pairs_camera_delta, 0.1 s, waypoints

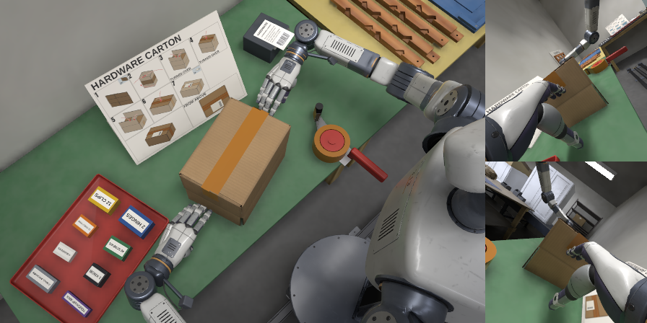R 101 -164 1276, -28 77 57, -41 44 -80, 96, tips 15 -12 123, 21 104 125, 4 106 126, -12 107 122, -28 104 102. L -117 183 1137, 30 -15 94, -41 87 27, 96, tips 15 12 123, 21 -106 124, 4 -106 125, -13 -106 122, -28 -103 103. Base. Camera 2030, 0 -38 -93

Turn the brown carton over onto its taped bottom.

R: position x=-9 y=+16 z=+2 rotation rx=+0.0 ry=+0.4 rz=+1.1 thumb thumb_x=+1 thumb_y=+1 thumb_z=+0 index index_x=+0 index_y=+1 index_z=+0 middle middle_x=+0 middle_y=+0 middle_z=+0 ring ring_x=+0 ring_y=-1 ring_z=+0 little little_x=+0 little_y=-1 little_z=+1 | L: position x=+10 y=-13 z=+13 rotation rx=-0.5 ry=+0.2 rz=+0.3 thumb thumb_x=+0 thumb_y=+0 thumb_z=+0 index index_x=+0 index_y=+0 index_z=-1 middle middle_x=+0 middle_y=+0 middle_z=-1 ring ring_x=+0 ring_y=+0 ring_z=+0 little little_x=+0 little_y=-2 little_z=+0 | base forward=+0 left=+0 turn_left=+0.0
